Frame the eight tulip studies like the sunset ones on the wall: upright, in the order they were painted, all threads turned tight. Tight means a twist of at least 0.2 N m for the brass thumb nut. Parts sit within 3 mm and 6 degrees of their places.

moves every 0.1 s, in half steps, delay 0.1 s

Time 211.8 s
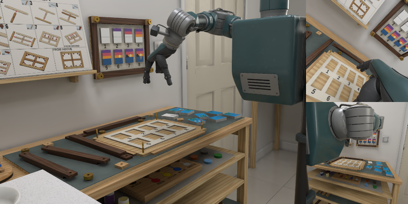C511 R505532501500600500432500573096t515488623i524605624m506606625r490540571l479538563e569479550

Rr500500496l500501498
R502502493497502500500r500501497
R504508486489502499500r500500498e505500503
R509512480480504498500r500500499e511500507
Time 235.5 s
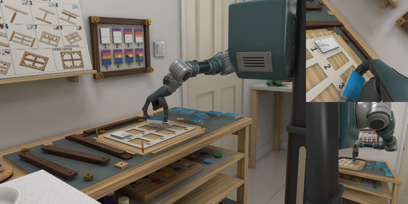C511 R500574530500600499411500546065t515506625i524587625m507587626r490542556l478542551e583523576

R419520458501534502500
R442524468501524502500
R463518480501516502500
R484510492
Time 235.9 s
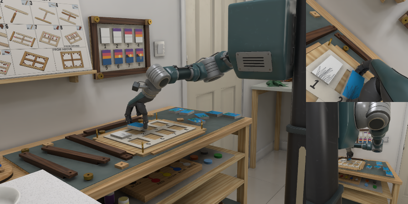C511 R482577522500600500425500566065t515506625i524587625m507587626r490542556l478542551e563528561

hold
R502500499
Rt500509499i500495500m500494499r500501499
Rl500500499
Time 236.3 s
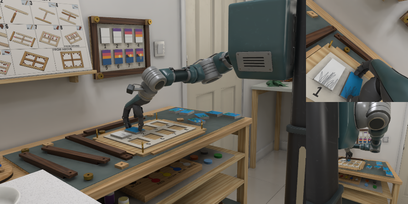C511 R480579521500600500427500568052t515514625i523581625m506583625r490542556l478542551e561529558

hold
R502502499
R501504502497500500500
R501506504496500501500
R501506504
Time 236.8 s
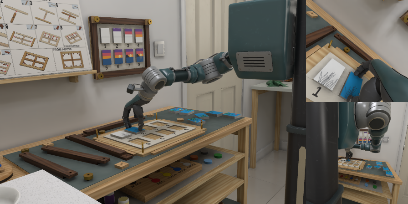C511 R480579521500600499427500568052t515514625i524580625m506582625r490543555l478542551e562529559

R502506503
hold
hold
hold
R501508502498502501500
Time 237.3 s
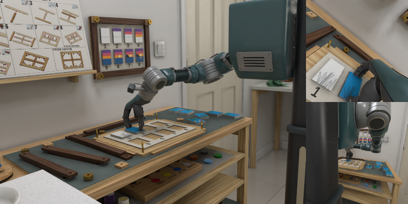C511 R480579522499600498427500568052t515513625i524579625m506582625r490543555l478542551e563529559

R501508504
R502510506
R501512504
R501516504
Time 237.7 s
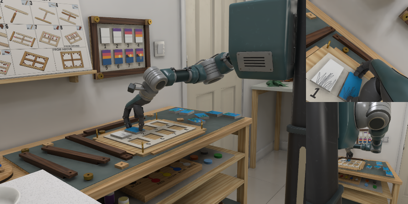C511 R480579522498600497427500569052t515512625i524578625m507581625r490543555l478542551e563530560

R502520503
R502520503
hold
hold
R501512502
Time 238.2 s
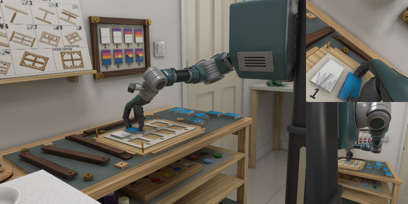C511 R480579522497600497427500569052t515511625i524577625m507580624r490543555l478542551e563530560

R502504499
R500502497
hold
R500502500
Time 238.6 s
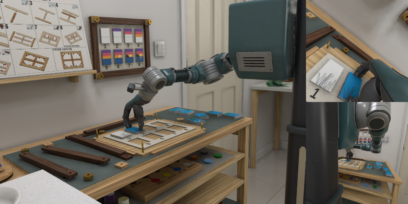C511 R480579522498600497428500569052t515512625i524578625m507581625r490543555l478542551e563530560

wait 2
R500504503505500496500
R498504504512498493500
R496502505514498492500e480484493
R496502508512500493500
hold
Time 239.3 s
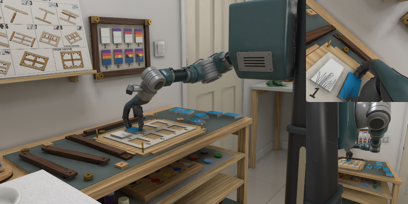C511 R480579522502600503427499568052t516511625i524577625m507580625r490543555l478542551e561528558

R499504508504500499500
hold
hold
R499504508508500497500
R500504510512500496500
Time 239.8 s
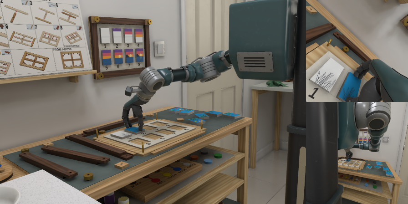C511 R480579523503600506427499568052t516510625i524576625m506577624r490543555l478542551e559527558

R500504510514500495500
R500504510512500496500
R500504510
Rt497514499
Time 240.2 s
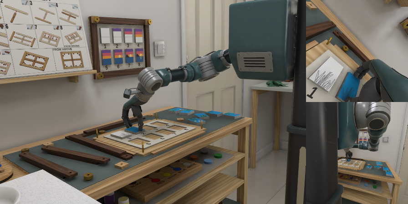C511 R480579523507599512427497568053t519509625i524577625m506577624r490543555l478542551e557526556

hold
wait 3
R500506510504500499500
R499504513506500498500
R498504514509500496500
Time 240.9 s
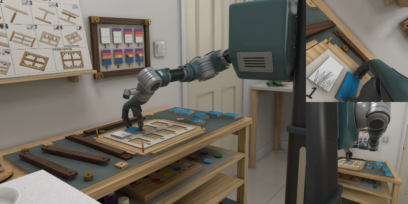C511 R480579523508599513427497568053t519508625i524577625m506577624r490543555l478542551e557526556

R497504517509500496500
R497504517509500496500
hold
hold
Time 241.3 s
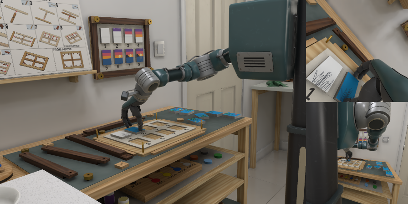C511 R479578524512598516427497568056t521505624i524577625m506577624r490543555l478542551e555525555

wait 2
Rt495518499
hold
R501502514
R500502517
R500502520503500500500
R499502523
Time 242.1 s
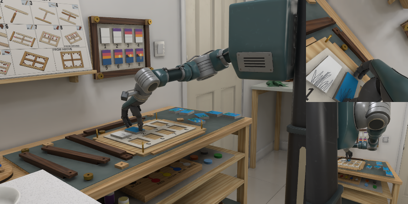C511 R479578525512598516427497568057t522504624i524577625m506577624r490543555l478542551e555525555

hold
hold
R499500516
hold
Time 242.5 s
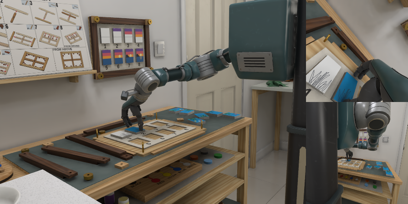C511 R479578526512598516427498568059t522502624i524577625m506577624r490543555l478542551e556525555

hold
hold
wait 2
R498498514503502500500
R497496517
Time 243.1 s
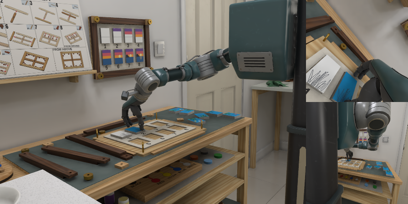C511 R480578526512598516427498568060t520502624i524577625m506577624r490543555l478542551e556525555

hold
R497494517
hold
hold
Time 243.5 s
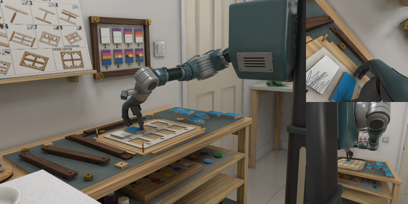C511 R480578527513598516427498569061t520500624i524577625m506577624r490543555l478542551e556525556

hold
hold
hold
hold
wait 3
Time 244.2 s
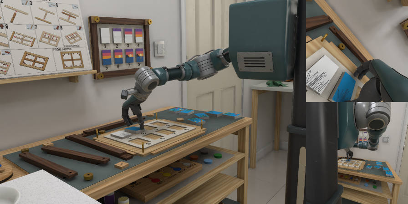C511 R480578527513598516427498569061t520500624i524577625m506577624r490543555l478542551e556525556

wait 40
R498496511498500507500t495521500i500501500m500501500r500500501l500500501
R499490508493500510500t495512501i500508501m500508501r500500503l501499503
R500486507488500514500t495501500i500516500m500516501r500498508l501498507
R500482503485500516500t497497500i500517499m500517500r500498505l501499505
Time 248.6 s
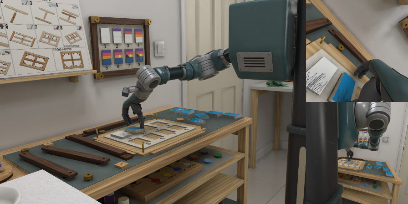C511 R480577527509599512428498569067t518500624i524582626m506582625r490543558l478541553e557525557

R502484499485500513500i500511499m500511500r500499503l500499502e524500522
R504486495487500512500t499498500r500500502l500500502
R502492493
R502498496497500502500r500500502
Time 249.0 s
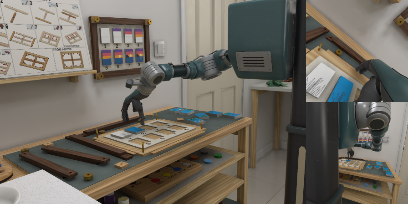C511 R479574527499600501428499569084t515497624i524596625m507596625r490541563l478539558e562526562

Rr500500502l500500501
R500500497
Rr500499501
Rl501499501
R506494501500494500500t500502500i500498500
R515486507500486500500t500507501i500496501m500497500r500500499l501500499
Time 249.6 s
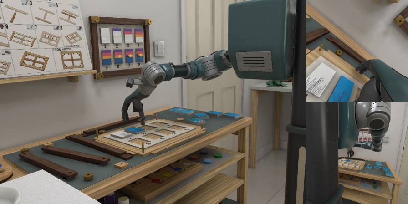C511 R480574527499600501428499569084t515497624i524596625m507596625r490540566l478539559e563526562

R531478519500474500500t500503500i500497500m500498500r499500500l500501500
R548474532500458500500t500503500i500498500
R564480543500442500500t500506500i500496500m500497500r500500499l500500499e596466576
R574488550500430500500t500499500i500501500m500499500r500500501l500499500e617460578
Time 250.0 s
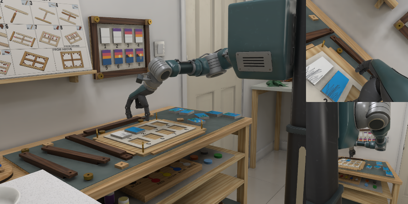C511 R485570531499600500416499555077t515502624i524592625m507595625r490540566l479540559e571523570

R581498552499424498500r500500501e627458568
R583500553499424498500e626452554
R579500551500426500500
R573498548500430500500e596442529
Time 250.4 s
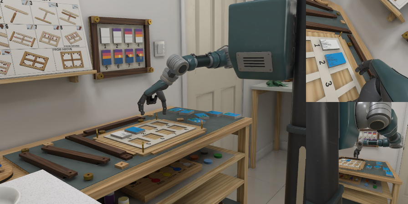C511 R502569542500600500400500505077t515501625i524593625m507593625r490540566l478539559e597514584

R572500547500432500500e579446519
R567500547500434500500e565458511
R567500547499436498500
R570500548499434498500
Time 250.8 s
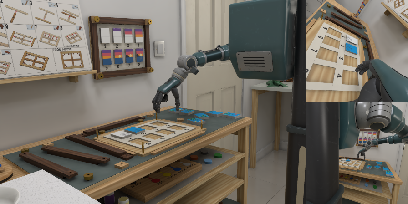C511 R517569552499600500410500457077t515501624i524593625m507593625r490540566l478539559e614504589

R574500547499430498500
R578500549500426500500
R579498551500424500500
R581500552500422497500
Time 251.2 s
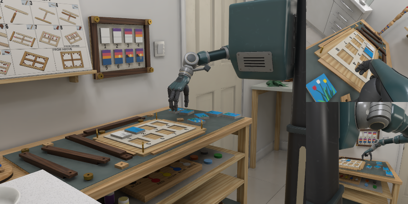C511 R532569563499600500441499419077t515501624i524593625m507593625r490540566l478539559e623504588

R581500552500422497500e498494501
R581502552500422497500e498492501
R582500554503422498500e498492501
R582504554503422498500e497486502
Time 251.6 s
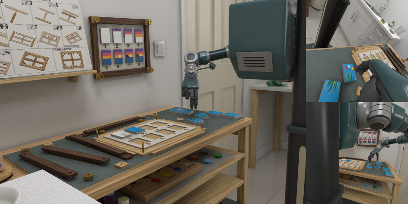C511 R549569574498600499492499400077t515501624i524593625m507593625r490540566l478539559e625503588

R582512554502424496500e497486502
R578522549502428496500e503494500
R570532545502436496500e504502499
R555530534502450496500
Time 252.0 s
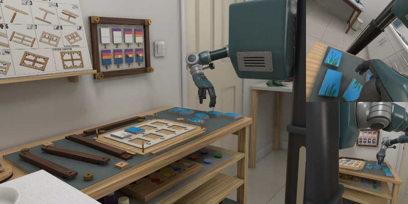C511 R565571585498600500545500410077t515501624i524593625m507593625r490540566l478539559e626501588

R537520523502466496500
R518510511502480499500
R507504502
hold
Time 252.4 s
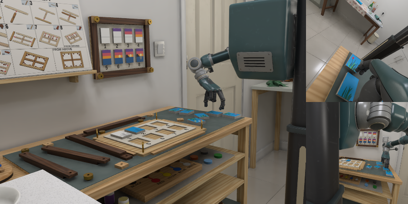C511 R574576591499600499567500426077t515501624i524593625m506593625r490540566l478539559e628501588

hold
R500504497500502497500
R500512497
R499520496
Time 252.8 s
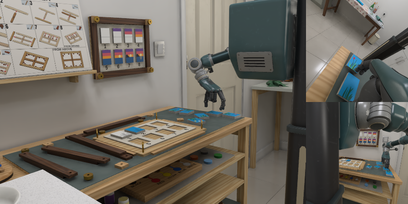C511 R574576591500600500567500426077t515501624i524593625m506593625r490540566l478539559e627502588

R498522497502500499500
R499522498
R500522497
R500516497
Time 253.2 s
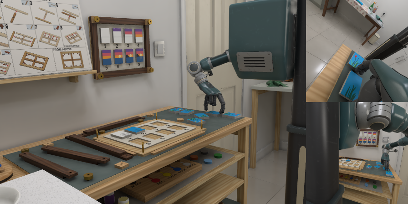C511 R574581591501600500567500426077t515501624i524593625m506593625r490540566l478539559e626504588

R500508497
hold
hold
hold
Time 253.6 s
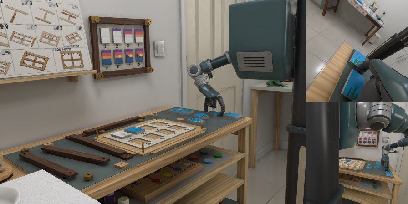C511 R574583591501600500567500426077t515501624i524593625m506593625r490540566l478539559e625505588

Rt500505500i500495500m500495500
hold
Ri500495500m500495500
Rt500504500i500495500m500495500
Rt500499500i500495500m500495500
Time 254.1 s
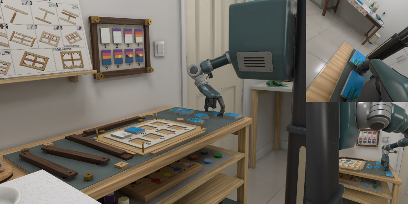C511 R574583591501600500567500426068t515505624i524588625m506588625r490540566l478539559e625505588

Rt500502500i500499500m500499500
Rt500508500i500499500m500499499r500501498l501501499
Rt501514500i500497500m500497499r500500497l501501497
R500496497i500495500m500495499
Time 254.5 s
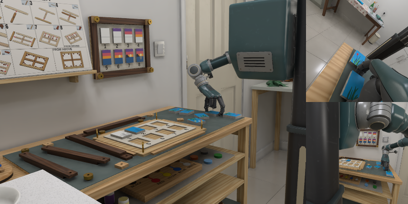C511 R574583591501600500567500426067t515506624i524587625m506587625r490540565l479539559e625505588

R500488497t501513500i499493500m500493500r500500497l501500497
R495474494500506500500r500500497
R487460489500514500500r500500497l500500498
R476456481500526500500r500500497l500500498
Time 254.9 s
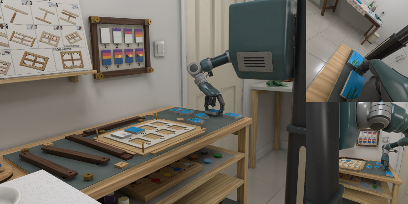C511 R573580590501600500565500424065t515506625i523587625m507587625r490540561l479539555e626504588

R460462470500542500500
R446476460500558500500r500501497l500501498e496496501
R436490453500568500500e497502500
R431498449498574501500e502504499
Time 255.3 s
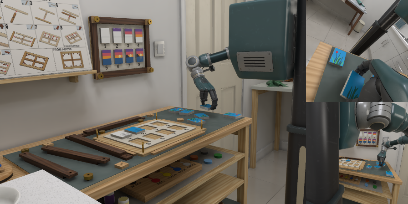C511 R564573584501600500536500407065t515506625i523587625m507587626r490540558l478540553e626502588

R431500446498576501500r500501499l500501499
R431498449498578501500
R431500449500576500500
R431500449501576502500t500512500r500501499l500501499
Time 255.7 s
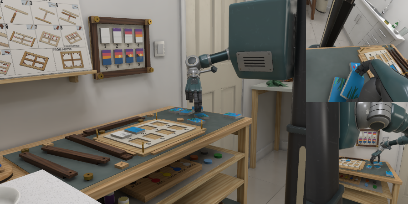C511 R550573574501600499482499402065t515506625i523587625m507587626r490541557l478541552e626504588

R431500446500576503500e507496500
R432500448500578503500
R431500449501578502500
R433500450501572502500
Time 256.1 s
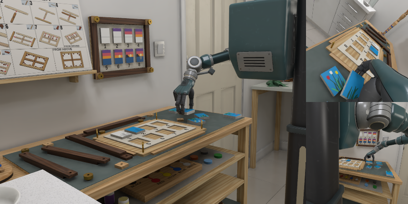C511 R535574564501600499433500426065t515506625i523587625m507587626r490542556l478542551e627503588

R438498453501564502500
R444498457501560502500
R444498457501560502500e465536496
R444500454500562503500e462566488
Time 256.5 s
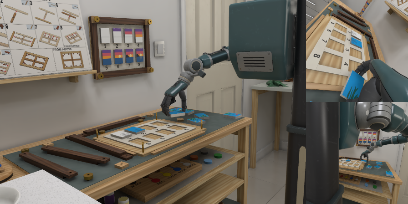C511 R523573555501600499407500464065t515506625i523587625m507587626r490542556l478542551e620503589

R441502454500568503500e445572483
R434500451501572502500
R428498449500576500500
R428498449500578500500
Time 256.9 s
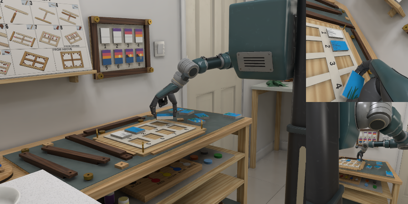C511 R510574546500600499401500512065t515506625i523587625m507587626r490542556l478542551e608516586

R433504453501574502500
R442516455503566500500
R456524463502552499500e414536444
R468524474502536499500e441522457
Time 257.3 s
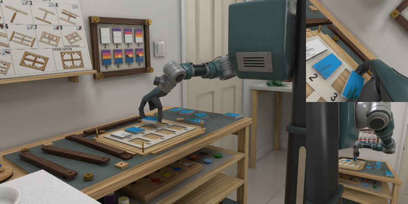C511 R496576536499600499419499558065t515506625i523587625m507587626r490542556l478542551e585528575

R482516486502522499500
R494508492
hold
hold
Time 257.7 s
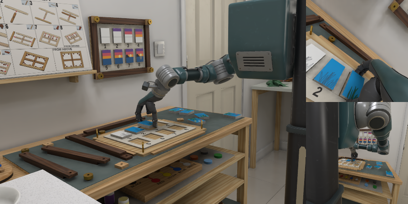C511 R493578534499600500427499569065t515506625i523587625m507587626r490542556l478542551e577531569

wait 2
R499500498
R499502498
R499504498499500498500
R499506498
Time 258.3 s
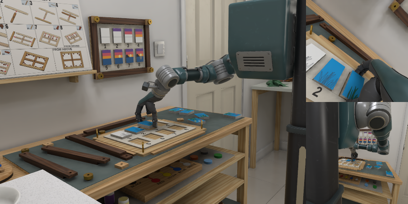C511 R493579534500600500427500568065t515506625i523587625m507587626r490542556l478542551e577531569

R499506498
R500508497
R500506497
R500504497
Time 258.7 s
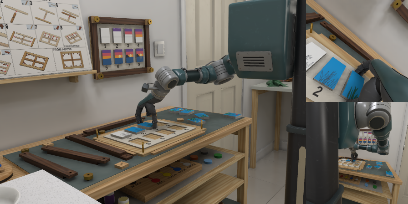C511 R492580534500600499427501568065t515506625i523587625m507587625r490542556l478542551e577532568

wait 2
Rt500507500i500497500m500497500
Rt500501500i500501500m500500501
Rt500499500m500501500
Rt500499500i500502500m500502500
Rt500498500i500502500m500503500
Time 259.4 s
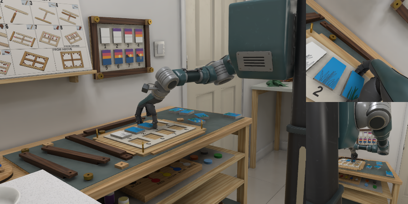C511 R492580534500600500427500568068t515504624i523588625m507587625r490542556l478542551e577532568

Rt500498500i500503500m500504500
Rt500496500i500504500m500506500
Rt500498500m500506500
Rm500505501
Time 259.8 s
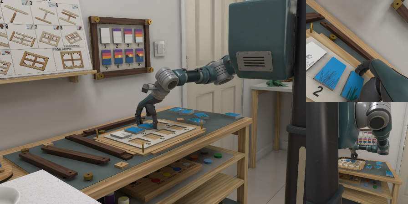C511 R492581534500600500427500568075t515501625i524592625m506591625r490542556l478542551e577532568

Rm500504501
R499498498
R499492498
R507480502502502499500
R519464509502506499500m500500499r500499502l501499502
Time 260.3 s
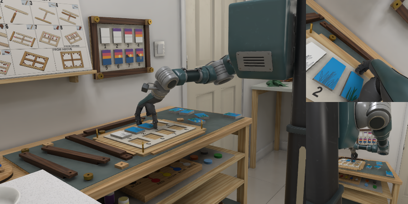C511 R492580534500600500427500569078t515501624i524593625m506595626r490542556l478542551e577532568

R537462523500510500500m500498499r500499504l500499503
R558468539500516500500l500499504e546486533
R578480552500520500500m500499500r500499506l501497504e566488539
R591490563500524500500l501498504e583492538
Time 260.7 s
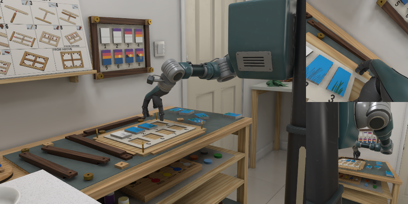C511 R502573541500600500434500575077t515501624i524593625m506593625r490541560l478541554e582529573

R599498567500526500500r500499504l501499504e595492535
R601500567500526500500l500500502e600490528
R599500567500526500500r500500502l500500502e604486523
R599500567500528497500e604480520
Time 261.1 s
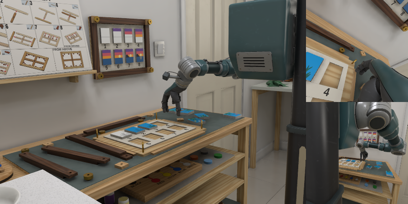C511 R522572555499600500448500586077t515501624i524593625m506593625r490540565l479539559e601528580

R600500568500528497500e605472515
R600500568500526500500e609468507
R595504565500524500500e604466500
R586512556502522499500e591468495
